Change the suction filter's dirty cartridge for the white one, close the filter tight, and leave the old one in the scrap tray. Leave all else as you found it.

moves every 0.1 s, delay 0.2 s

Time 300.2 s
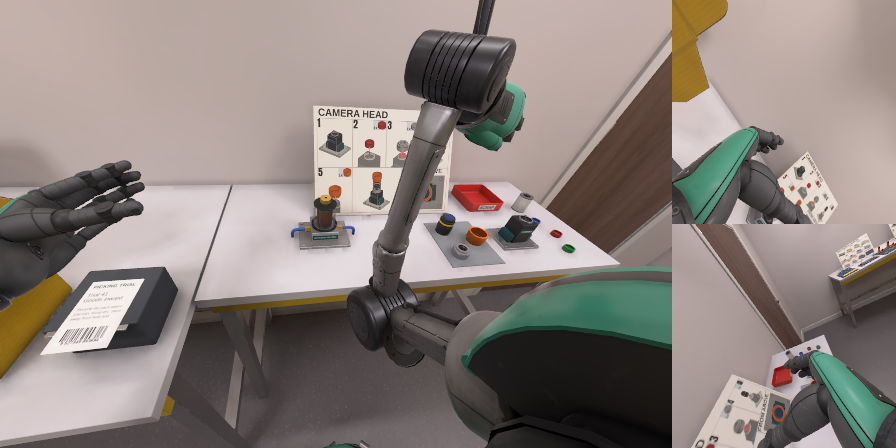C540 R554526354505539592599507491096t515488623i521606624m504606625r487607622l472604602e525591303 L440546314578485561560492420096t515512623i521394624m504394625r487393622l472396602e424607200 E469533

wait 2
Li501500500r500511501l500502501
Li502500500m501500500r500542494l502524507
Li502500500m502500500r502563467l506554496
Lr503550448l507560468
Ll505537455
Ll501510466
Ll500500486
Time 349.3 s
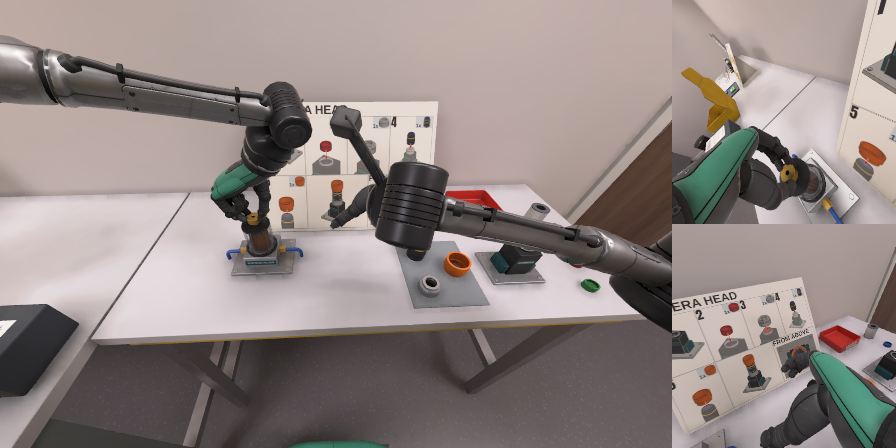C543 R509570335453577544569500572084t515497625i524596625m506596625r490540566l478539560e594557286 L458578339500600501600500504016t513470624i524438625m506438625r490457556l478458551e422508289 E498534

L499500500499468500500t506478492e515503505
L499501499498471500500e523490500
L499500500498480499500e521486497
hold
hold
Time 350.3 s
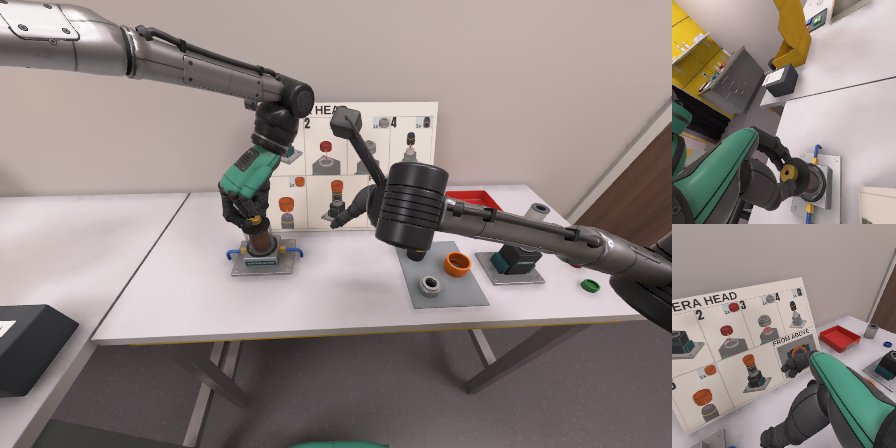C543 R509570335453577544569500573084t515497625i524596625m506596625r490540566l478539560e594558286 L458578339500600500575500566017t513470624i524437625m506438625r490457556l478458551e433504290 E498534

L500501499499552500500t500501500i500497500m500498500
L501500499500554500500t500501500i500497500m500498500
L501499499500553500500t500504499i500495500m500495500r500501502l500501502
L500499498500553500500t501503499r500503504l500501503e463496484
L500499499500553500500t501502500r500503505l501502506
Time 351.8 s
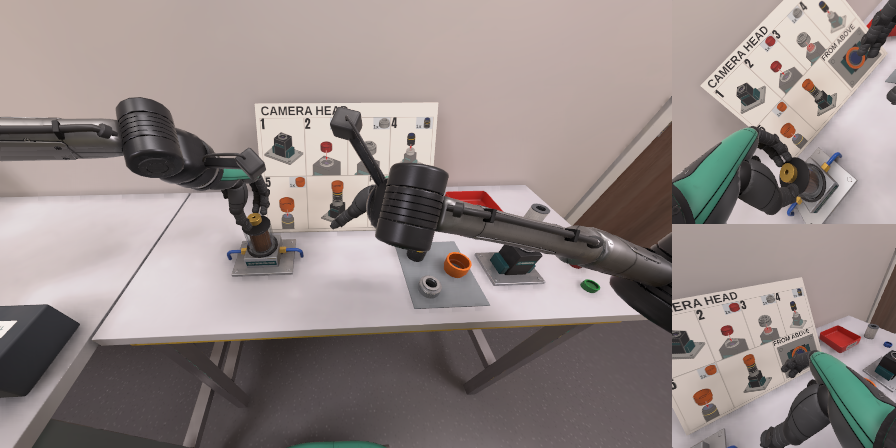C543 R509570335453577544569500573084t515497625i524596625m506596625r490540566l478539560e594558286 L459579339499600500461500408031t514476624i524431625m506430625r490460566l479460559e383517263 E498534

L498500501500543499500
L498501501499544499500
L500500501499547499500
L501500500499550500500e520508529
L501500500499552500500
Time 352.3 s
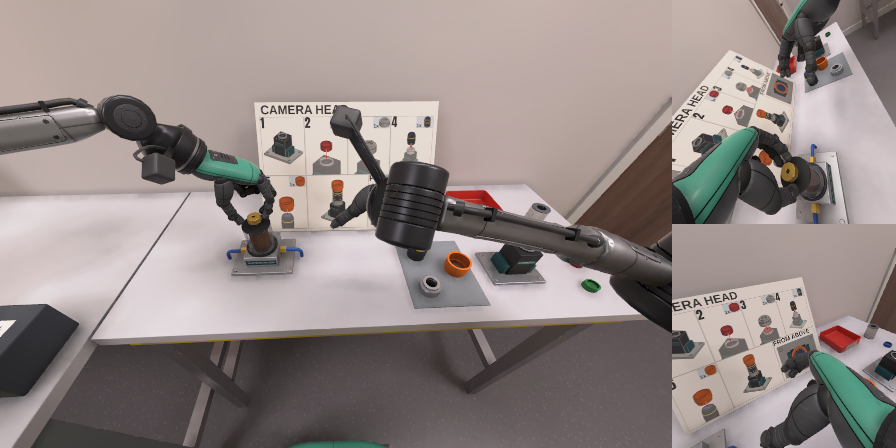C543 R509570335453577544569500572084t515497625i524596625m506596625r490540566l478539560e594557286 L458579339499600501407500464031t514476624i524431625m506430625r490460566l479461560e384527268 E498534

L501500500499553500500
L501501499499554500500e538505536
L501501499499554500500
L501501500499553501500e544500530
L501500500499552501500
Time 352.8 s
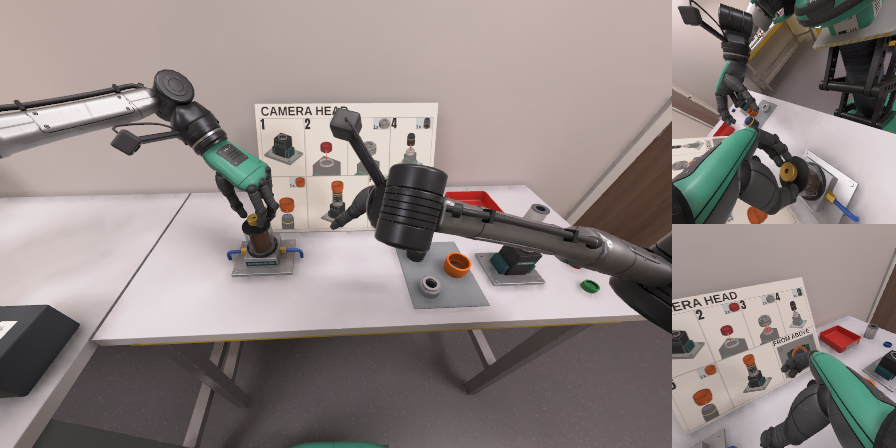C543 R509571335453577544569500572084t515497625i524596625m506596625r490540566l478539560e594558286 L458579339500600501418500557031t514476624i524431625m506430625r490460566l479461560e401530285 E498534

L500499499499536501500
L500499499499515501500
hold
hold
Lt501498500m500502500
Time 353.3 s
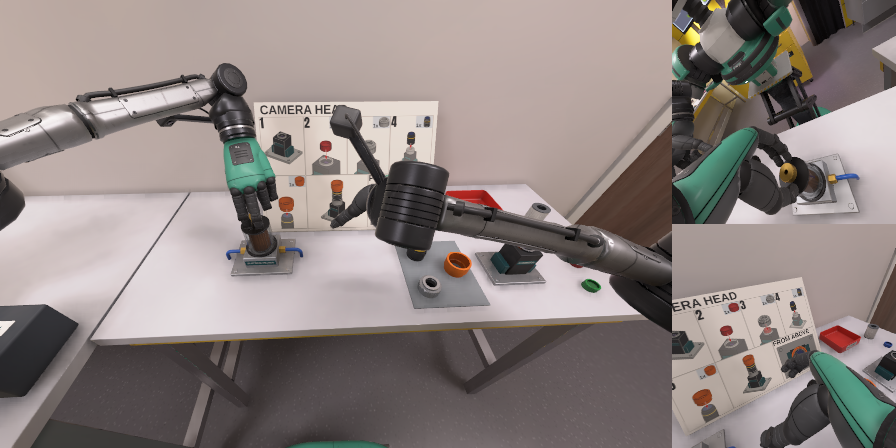C543 R509570335453577544569500572084t515497625i524596625m506596625r490540566l478539560e594557286 L458578339500600500465500594031t514476624i524431625m506430625r490460566l479461560e413530292 E498534

Lt500495500i499504500m500505500
Lt500495500
Lt500495500m500505500
Lt500496500i500503500m500502500
Lt500496500i500503501m500500499
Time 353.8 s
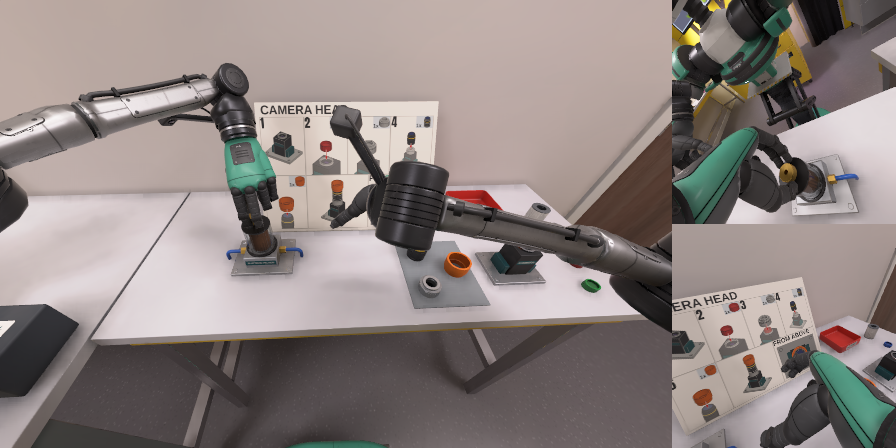C543 R509570335453577544569500573084t515497625i524596625m506596625r490540566l478539560e594557286 L458578339500600500465500594023t515472624i523434625m506434626r490460566l479461560e413530292 E498534

Lt500501500i500503501
Li500505500
Lt501493498i500503499m500504499
Lt501485496i499506497m500507498r500500497l501500497
L500500500500499500500
